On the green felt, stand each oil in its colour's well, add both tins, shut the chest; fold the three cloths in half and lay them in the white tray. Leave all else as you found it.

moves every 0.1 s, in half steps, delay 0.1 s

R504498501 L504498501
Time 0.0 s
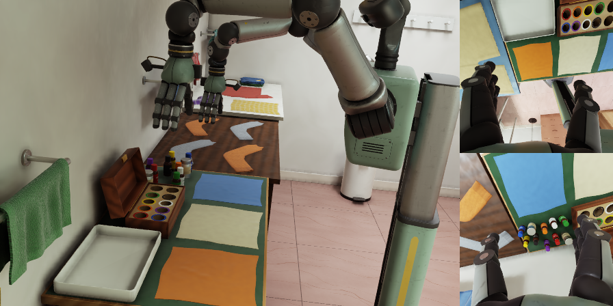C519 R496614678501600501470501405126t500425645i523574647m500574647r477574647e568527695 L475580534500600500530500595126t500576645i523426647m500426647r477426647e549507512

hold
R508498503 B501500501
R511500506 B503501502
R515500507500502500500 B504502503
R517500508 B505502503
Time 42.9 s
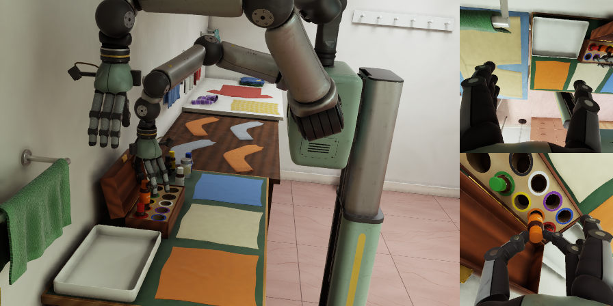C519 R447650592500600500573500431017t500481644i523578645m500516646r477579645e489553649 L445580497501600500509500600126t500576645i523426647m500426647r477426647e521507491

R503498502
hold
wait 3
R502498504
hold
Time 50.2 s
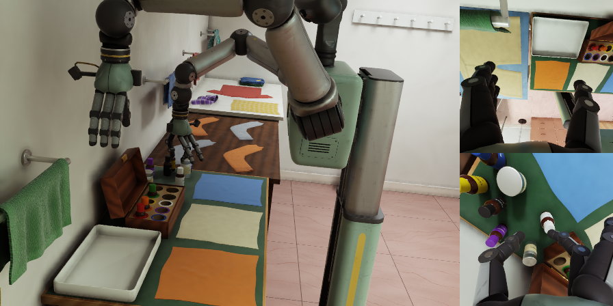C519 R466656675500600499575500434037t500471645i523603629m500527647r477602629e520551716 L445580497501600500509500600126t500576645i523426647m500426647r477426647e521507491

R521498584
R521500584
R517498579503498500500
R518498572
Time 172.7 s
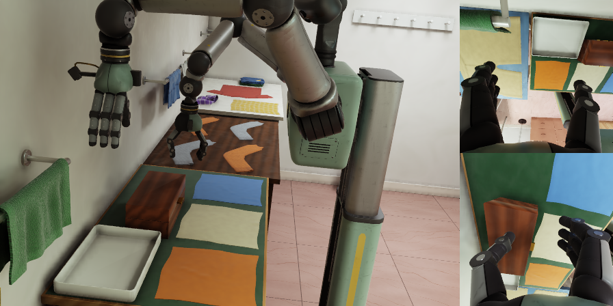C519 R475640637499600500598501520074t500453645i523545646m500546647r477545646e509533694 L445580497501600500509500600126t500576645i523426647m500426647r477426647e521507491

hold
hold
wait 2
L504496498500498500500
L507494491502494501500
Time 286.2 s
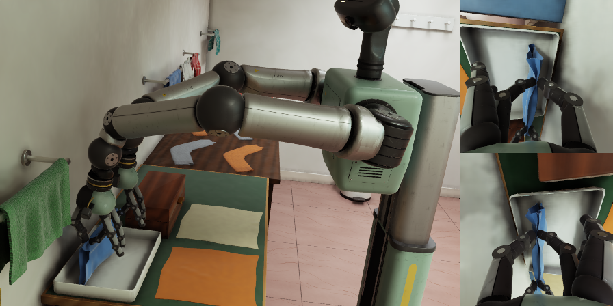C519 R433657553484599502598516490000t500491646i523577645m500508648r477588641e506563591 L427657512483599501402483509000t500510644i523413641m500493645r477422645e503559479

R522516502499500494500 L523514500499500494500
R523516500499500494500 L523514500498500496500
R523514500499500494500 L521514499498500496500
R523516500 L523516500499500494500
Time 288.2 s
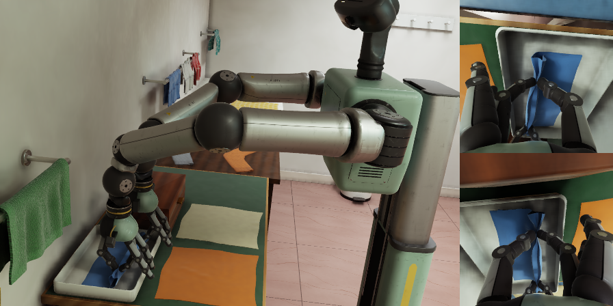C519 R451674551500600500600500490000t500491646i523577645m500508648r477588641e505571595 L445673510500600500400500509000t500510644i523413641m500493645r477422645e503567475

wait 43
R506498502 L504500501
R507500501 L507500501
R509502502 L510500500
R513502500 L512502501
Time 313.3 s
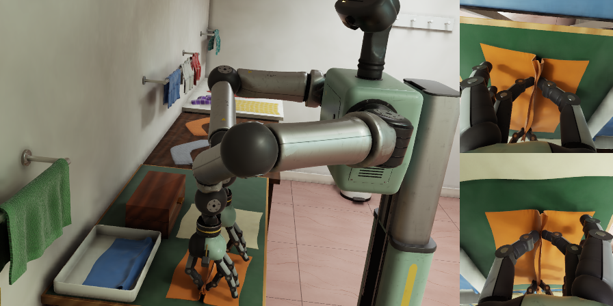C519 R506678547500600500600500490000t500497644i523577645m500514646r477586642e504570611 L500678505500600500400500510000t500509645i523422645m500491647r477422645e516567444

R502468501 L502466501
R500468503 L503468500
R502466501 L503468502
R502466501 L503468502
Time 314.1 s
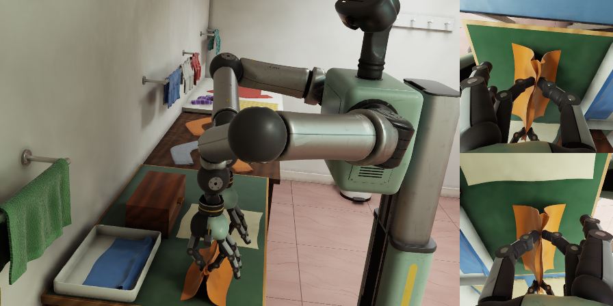C519 R506664547500600500600500490000t500497644i523577645m500514646r477586642e504561613 L500664505500600500400500509000t500509645i523422645m500491647r477422645e518559442

R500468503 L503468502
R500466503 L503468502
R502466501 L503466502
R502468501 L503466502
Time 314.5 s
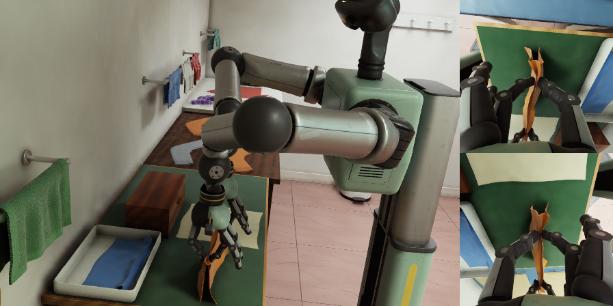C519 R505657547500600500600500490000t500497644i523577645m500514646r477586642e505556614 L500657504500600500400500509000t500509645i523422645m500491647r477422645e520555441

R502468501e507466501 L503468502
R502470501e510456497 L503470502
R502474501e508464499 L504472501
R502478501 L504476501
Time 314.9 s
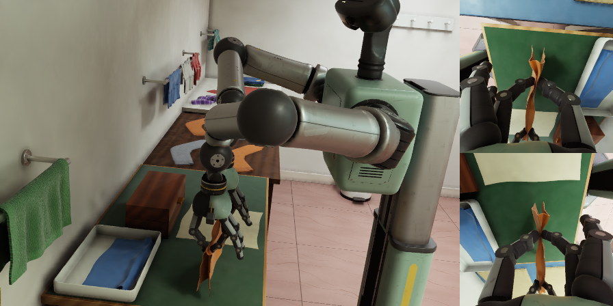C519 R505650547500600500600500490000t500497644i523577645m500514646r477586642e507549614 L500650505500600500400500509000t500509645i523422645m500491647r477422645e521551440

R500484503 L503484502
R500490503 L502490501
hold
hold
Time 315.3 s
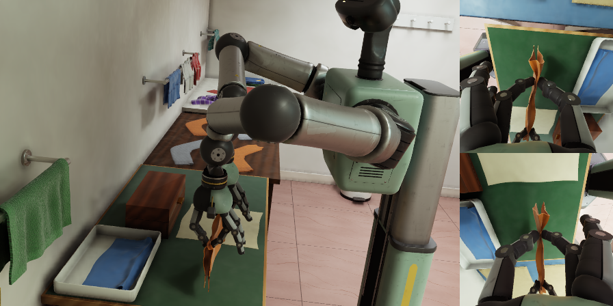C519 R505648547500600500600500490000t500497644i523577645m500514646r477586642e507546615 L501647504500600500400500509000t500509645i523422645m500491647r477422645e522549440

hold
hold
R503498502
hold
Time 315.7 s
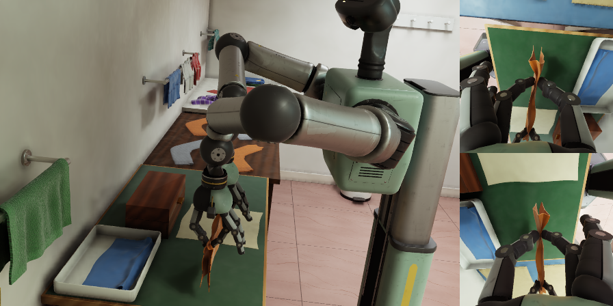C519 R505648547500600500600500490000t500497644i523577645m500514646r477586642e507546615 L501647504500600500400500509000t500509645i523422645m500491647r477422645e522549439

hold
hold
hold
hold
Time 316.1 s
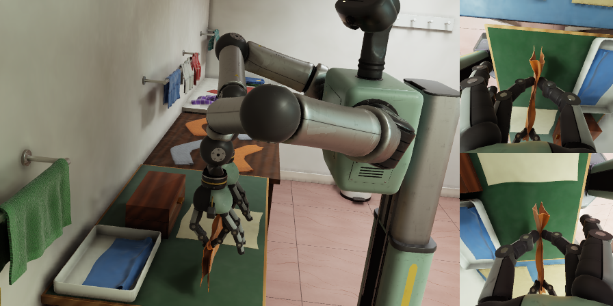C519 R505648547500600500600500490000t500497644i523577645m500514646r477586642e507546615 L501647504500600500400500509000t500509645i523422645m500491647r477422645e522549440

hold
hold
hold
hold
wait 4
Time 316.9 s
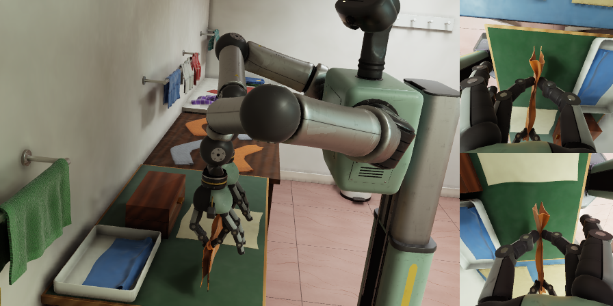C519 R505648547500600500600500490000t500497644i523577645m500514646r477586642e507546615 L501647504500600500400500509000t500509645i523422645m500491647r477422645e522549440

hold
R499498502 L498498503
R494496501 L495496504
R486494502500500503500 L488494503499500502500
R478492503 L479490501500500503500
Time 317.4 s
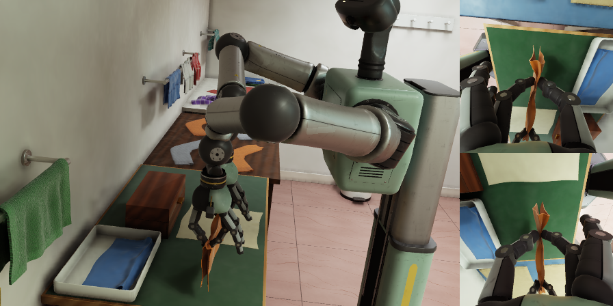C519 R504647547500600500600500490000t500497644i523577645m500514646r477586642e507546615 L500647505500600500400500509000t500509645i523422645m500491647r477422645e522549440

R469490504500500503500 L470488502500500503500
R462486503499500504500 L462486503499500504500
R454484505501500506500 L454484505501500506500
R445482506501500506500 L445482506501500506500e492488517
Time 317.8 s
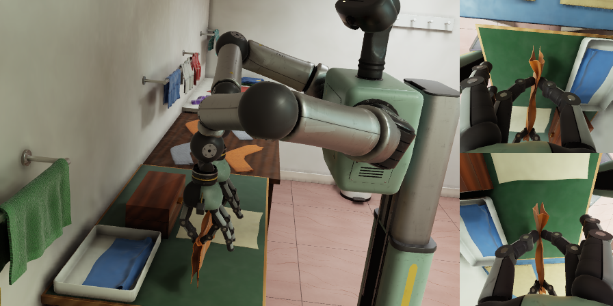C519 R497646547498600500599502490000t500497644i523577645m500514646r477587642e508545615 L493645505498600500400498509000t500509645i523422645m500491647r477422645e521548441

R441482505501500506500 L441482505501500506500e489486524
R436480504499500507500 L436480504499500507500
R435482505499500507500 L435482505499500507500
R434486507499500507500 L434486507501500508500
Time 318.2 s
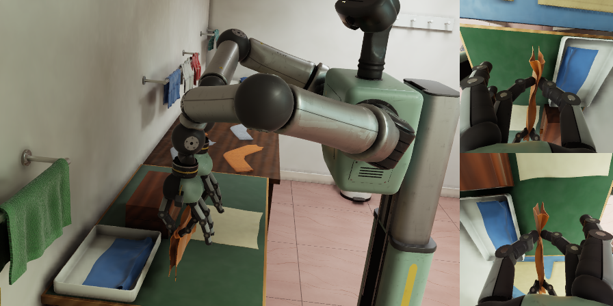C519 R483642548494600501599506490000t500497644i523577645m500514646r477587642e508543613 L479642505494600500401494510000t500509645i523422645m500491647r477422645e519546445

R434492507501500508500 L434492507501500508500
R431498507501500508500e500500477 L433496509501500508500
R431500507501500508500 L433498509501500508500
R433500509501500508500 L434500507499500507500
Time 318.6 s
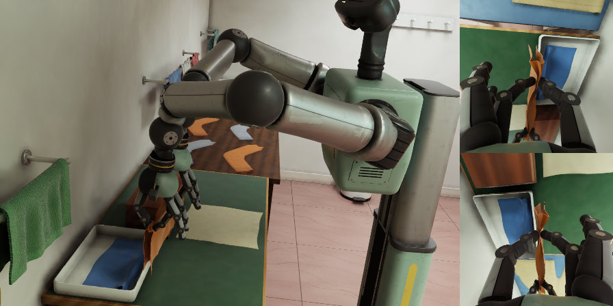C519 R466640549488599501599512490000t500497644i523577645m500514646r477587642e509542609 L462640507488599501401488510000t500509645i523422645m500492647r477422645e515546452

R435500508499500507500 L433500509501500508500
R433500509499500507500 L431500510500500510500e479504540
R433500509501500508500 L435500508500500510500
R434502510501500508500 L434498510501500508500
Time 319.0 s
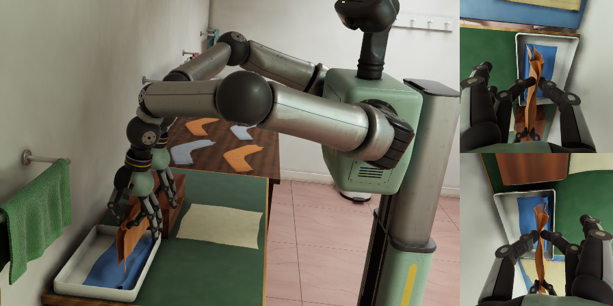C519 R452641550484599501598516491000t500497644i523577645m500514646r477587642e508544605 L448641508483599501402483510000t500509646i523422645m500492647r477422645e512547458

R435502508500500510500 L434500507501498508500
R435500508500500510500 L435500508501500508500
R440502509 L441500508499500507500
R448504508501500506500 L448500508499500507500
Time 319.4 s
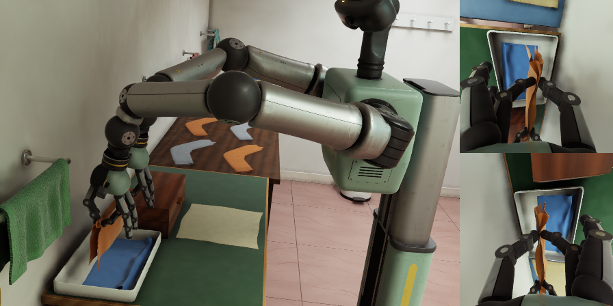C519 R435641552478597502597523491000t500497644i523577645m500514646r477587642e507550596 L431641509478597502403477509000t500509646i523422645m500492647r477422645e507550469

R457506507499500507500 L457506507501500506500
R465512506501500506500 L464510505
R472518506 L472514504500500503500
R476522504e505554454 L479520504
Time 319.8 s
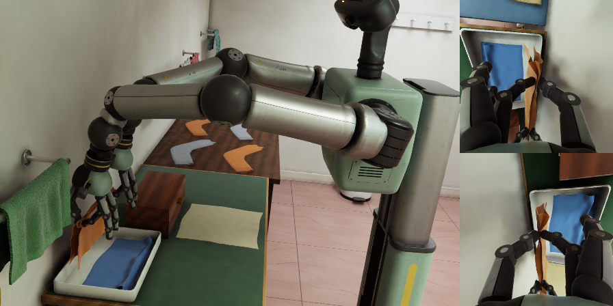C519 R426643553475597502596525491000t500497644i523577645m500514646r477587642e507555590 L422643510475597502404475509000t500509646i523422645m500492647r477422645e505553475

R481526505e506560456 L480524503
R486528505e508554461 L485528503
R496526505498502499500e506544469 L495526504
R508524503500500497500e507540475 L506524502500500497500
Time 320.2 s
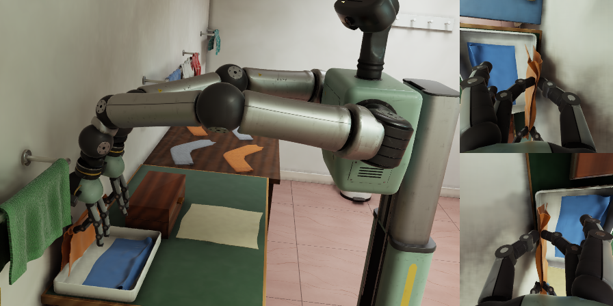C519 R420649553475597502596525491000t500497644i523577645m500514646r477587642e508565582 L417649511475597503404475509000t500509646i523422645m500492647r477422645e503558481

R517520501499500494500e505528484 L514518501499500494500
R524516501499500494500e504516495 L521514499498500493500
R529514502501500493500e501510496 L525514497499498492500
R529512502499500492500 L526514500499500492500
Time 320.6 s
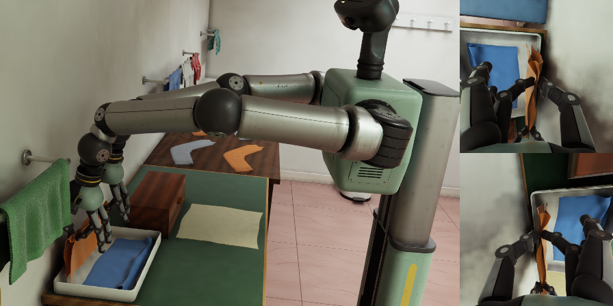C519 R423654553479598502597521491000t500497644i523577645m500514646r477587642e509570580 L419654511479598502403479509000t500509646i523422645m500492647r477422645e502561482

R527510501498500493500 L524514498498500493500
R528512504498500493500 L524512498498500493500
R528514504499500492500 L526514500499500492500
R526516502501500493500 L526514500499500492500
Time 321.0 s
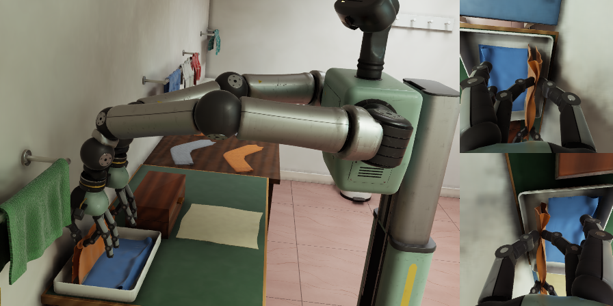C519 R427658553485599501598515491000t500497644i523577645m500514646r477587642e508570581 L424657510485599501402485510000t500509646i523422645m500492647r477422645e502563482

R527516501501500493500 L524516498499500492500
R526514502499500492500 L522516497501500493500
R526516502499500492500 L523516500501500493500
R526516502499500492500 L523516500499500492500
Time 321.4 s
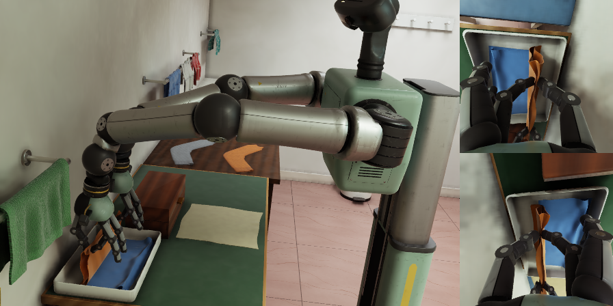C519 R431661552490600501599510491000t500497644i523577645m500514646r477587642e509571581 L428661510490600501401490510000t500509646i523422645m500492647r477422645e502564482

R526516502498500493500 L523516500499500492500
R524516501498500493500 L523514500498500493500
R524516501501500493500 L523514500498500493500
R524514501501500493500 L523516500499500492500
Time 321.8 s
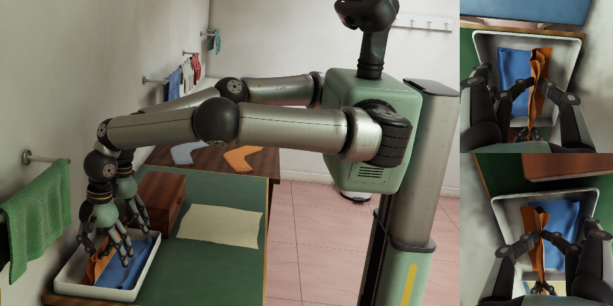C519 R436666552497600500600503491000t500497644i523577645m500514646r477587642e509574580 L433665509497600500401497510000t500509646i523422645m500492647r477422645e502567484

R524516501498500493500 L522516497501500493500
R526516502498500493500 L523516500501500493500
R526516502501500493500 L523516500499500492500
R524514501501500493500 L523514500498500493500
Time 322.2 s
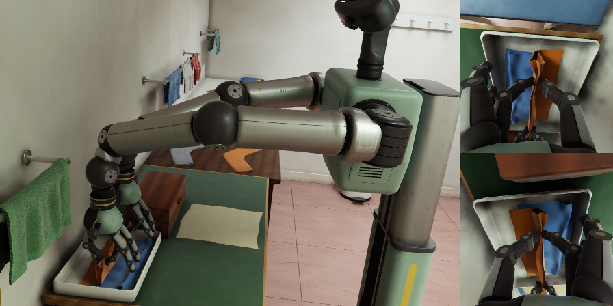C519 R441669551503600500600497491000t500497644i523577645m500514646r477587642e509576579 L437669509503600500401503510000t500509645i523422645m500492647r477422645e501569485

R522512502499500494500 L520512497499500494500
R520510503498500496500 L518510499
R519508502498500496500 L517510501500500497500
R518508503500500497500 L517508501498498496500
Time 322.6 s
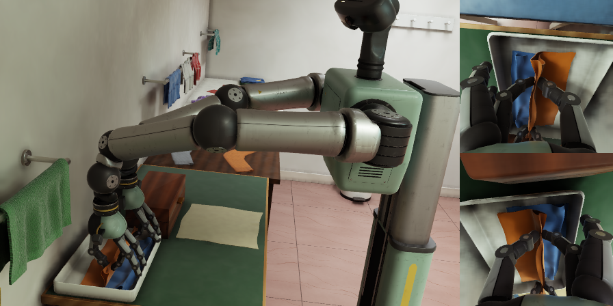C519 R444673551507600499599493491000t500497644i523577645m500514646r477587642e509578579 L441672509506600500401506510000t500509645i523422645m500492647r477422645e502571484

R517506501500500497500 L516506499
R513504503 L511504499500500497500
R510500503
hold
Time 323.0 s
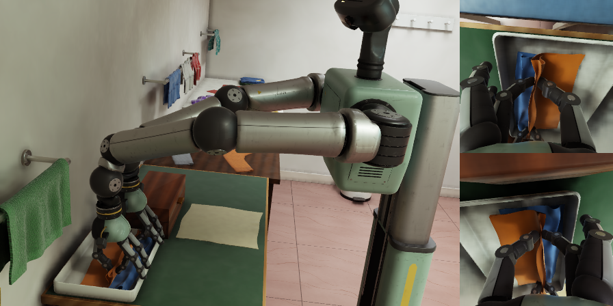C519 R446674551509600499599491491000t500497644i523577645m500514646r477587642e509578580 L443674508509600499401509509000t500509645i523422645m500492647r477422645e501571484

hold
hold
hold
R508496503
R509496505
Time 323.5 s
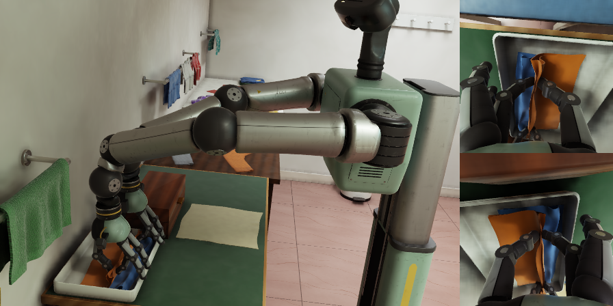C519 R446674551509600499599491491000t500497644i523577645m500514646r477587642e509578580 L443674508509600499401509509000t500509645i523422645m500492647r477422645e501571485

hold
hold
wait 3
L506498502
hold
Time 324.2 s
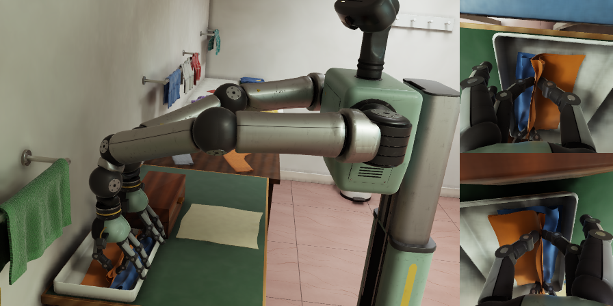C519 R446674551509600499599491491000t500497644i523577645m500514646r477587642e509577581 L443674508509600499401509509000t500509645i523422645m500492647r477422645e501571485

hold
hold
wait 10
R508498503500500503500 L506498499500500503500
R512500504 L508500499501500506500
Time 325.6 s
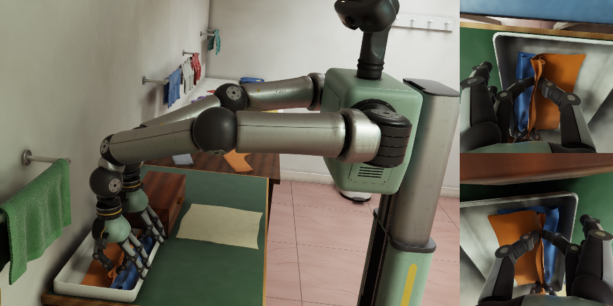C519 R447674551508600499599492491000t500497644i523577645m500514646r477587642e509577581 L443674508509600499401509509000t500509646i523422645m500492647r477422645e502571484

R516502505501502508500 L514500498501500508500
R520500500500500513500e484492553 L518500499501500511500
R520496500502500514500 L517500501500500513500
R517498501500500513500 L517500501500500513500
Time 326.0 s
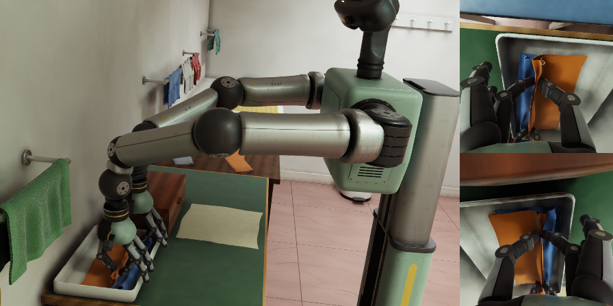C519 R449675551501600500600499490000t500497644i523577645m500514646r477587642e506574590 L445675508502600500400502509000t500509646i523422645m500492647r477422645e503569476

R513498500500500510500 L514500501501500511500
R508498499501500506500 L510500500
R506498499 L504498501500500503500
R503498502499500502500
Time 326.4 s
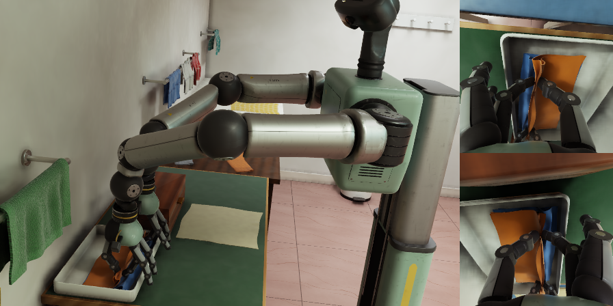C519 R451675551495600501599505491000t500497644i523577645m500514646r477587642e505572597 L447675508495600500401495510000t500509646i523422645m500492647r477422645e504568468

hold
hold
hold
hold
R502500501
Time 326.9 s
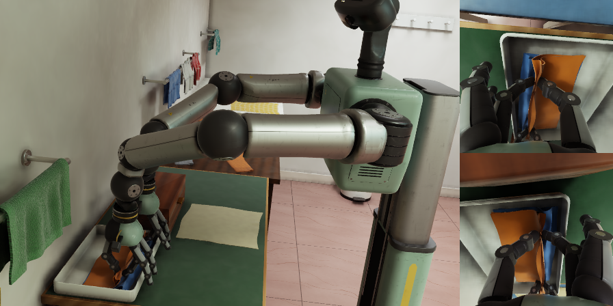C519 R451675551495600500599505490000t500497644i523577645m500514646r477587642e504572598 L447675508495600500401495510000t500509646i523422645m500492647r477422645e505568468

hold
R502500501
R502498501
hold
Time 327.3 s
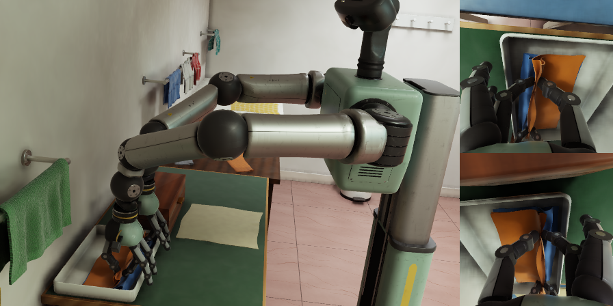C519 R451675551495600500599505491000t500497644i523577645m500514646r477587642e504572598 L447675508495600500401495510000t500509646i523422645m500492647r477422645e505568468

hold
Rr500503498 Lt500486493m500522489
Rt500504497i500507497m500487495r500504497 Lt500492495i500494497m500514492r500494497
Rt500491500i500514492m500497499r500507495 Lt500504498i500486492m500500497r500484491
Rt500483501i500522486m500505501r500512491 Lt500511499i500482489m500490499r500482489
Rt500482501i500518487m500507501r500512491 Lt500513500i500483489m500487500
Ri500513490 Li500488491r500489492
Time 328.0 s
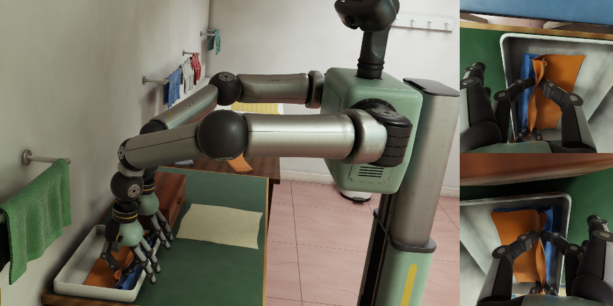C519 R451675551495600500599505490005t500491644i523590639m500513645r477590639e504572597 L447675508495600500401495510004t500512644i523410639m500491645r477409638e505568468

Rt500493500i500506495 Lt500506501i500493494m500494501r500492494
Rt500498500r500504497 Lt500502500m500499500
Rr500504496 Li500498498r500498498
Rr500504496
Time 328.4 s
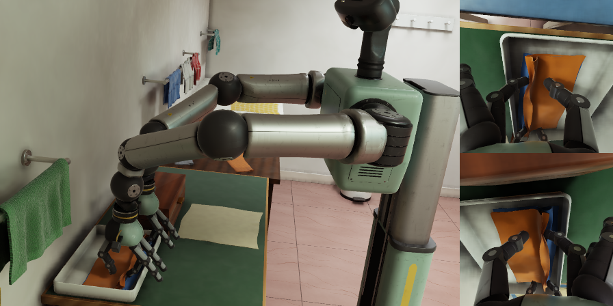C519 R451675551495600500599505490024t500478645i523603629m500520647r477598633e504572597 L447675508495600500401495510024t500522645i523399630m500480646r477398630e505568468

hold
R506496502 L504496501
R509494502 L507494501
R512492501501500498500 L512492501
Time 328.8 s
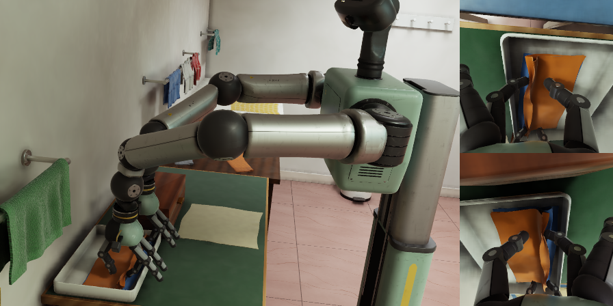C519 R451675551495600500599505490024t500478645i523603629m500520647r477602629e504572598 L447675508495600500401495510024t500522645i523398629m500480646r477398629e505568468

R514490501500500497500 L514490501500500497500
R514490498 L513490500
R512490501 L511490499
R514488501 L513488500
